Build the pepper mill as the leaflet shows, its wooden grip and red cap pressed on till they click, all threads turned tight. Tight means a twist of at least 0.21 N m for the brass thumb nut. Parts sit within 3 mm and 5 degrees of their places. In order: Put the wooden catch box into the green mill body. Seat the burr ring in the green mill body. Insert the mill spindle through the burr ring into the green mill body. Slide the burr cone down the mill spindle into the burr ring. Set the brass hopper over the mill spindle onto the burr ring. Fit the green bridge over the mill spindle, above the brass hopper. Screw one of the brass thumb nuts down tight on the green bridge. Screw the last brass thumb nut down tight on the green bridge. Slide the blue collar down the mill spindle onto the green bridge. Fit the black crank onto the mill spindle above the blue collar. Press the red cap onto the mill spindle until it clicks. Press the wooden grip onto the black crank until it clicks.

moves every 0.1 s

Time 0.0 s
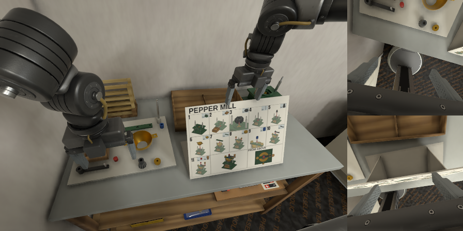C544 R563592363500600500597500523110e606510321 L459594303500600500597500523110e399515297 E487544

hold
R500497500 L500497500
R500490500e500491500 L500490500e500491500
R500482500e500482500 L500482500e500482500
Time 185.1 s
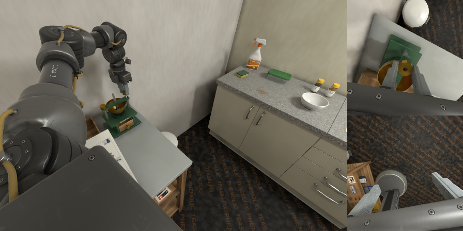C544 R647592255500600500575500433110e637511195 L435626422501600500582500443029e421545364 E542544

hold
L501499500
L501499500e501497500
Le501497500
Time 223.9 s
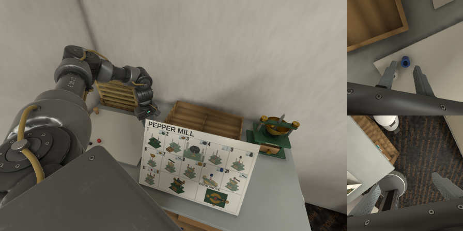C544 R647593255500600500575500433110e638512196 L465663399500600500419500441037e426559366 E542544

L499508500
L499515499
L500518500
L500517500
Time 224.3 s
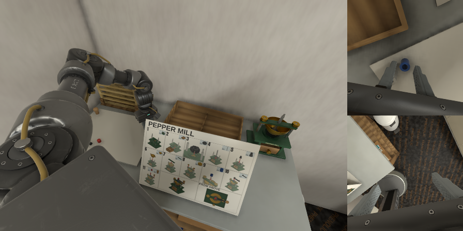C544 R647593255500600500575500433110e638512196 L465669399500600500419500441037e428562366 E542544

L500511500
L500505500
hold
L500500499
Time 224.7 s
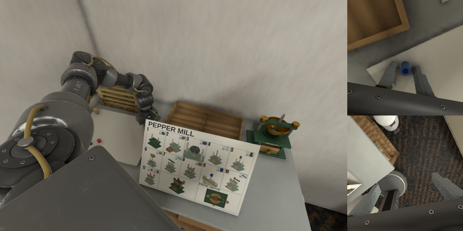C544 R647593255500600500575500433110e638512195 L465672399500600500419500441037e429564366 E542544

L500500499500500501463
L500500500
L500500501500500500500
hold
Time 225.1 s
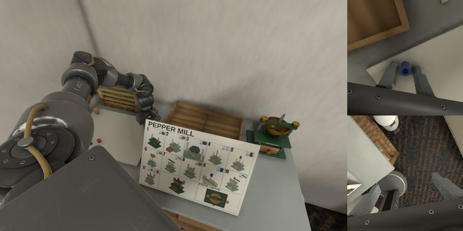C544 R647593255500600500575500433110e637512195 L465672399500600500419500441037e429564366 E542544

hold
hold
hold
hold
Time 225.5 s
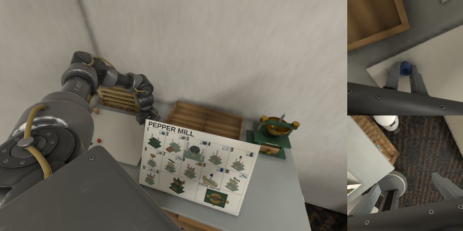C544 R647593255500600500575500433110e638512196 L465672399500600500419500441021e429564367 E542544

hold
hold
L500481500
L500462501
L501451505500499500500e491473500
